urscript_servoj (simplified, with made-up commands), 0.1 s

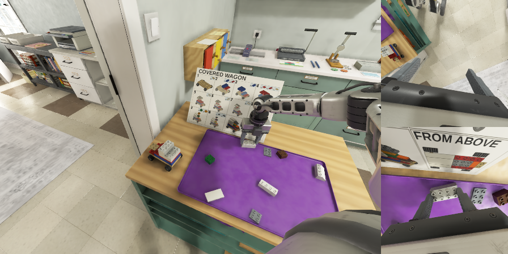R joints 73 64 -103 68 -86 61 33, 442 -484 37, 0 0 -100, -49 -87 0, 56. L joints 132 63 -102 109 -63 108 -132, 359 291 422, 0 0 -100, 0 100 0, 110. Torso joints 460. Base. Head -24 42. Camera 116 -34 559, 68 -30 -67, -41 -91 0
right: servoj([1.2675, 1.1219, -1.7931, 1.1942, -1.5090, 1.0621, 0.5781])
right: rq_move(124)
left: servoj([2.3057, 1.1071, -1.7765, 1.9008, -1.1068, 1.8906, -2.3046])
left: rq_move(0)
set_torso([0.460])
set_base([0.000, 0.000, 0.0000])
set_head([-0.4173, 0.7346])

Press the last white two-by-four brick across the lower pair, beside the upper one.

right: servoj([1.3119, 1.1301, -1.7899, 1.3035, -1.5591, 1.1053, 0.5850])
right: rq_move(148)
set_base([0.000, 0.000, 0.0001])
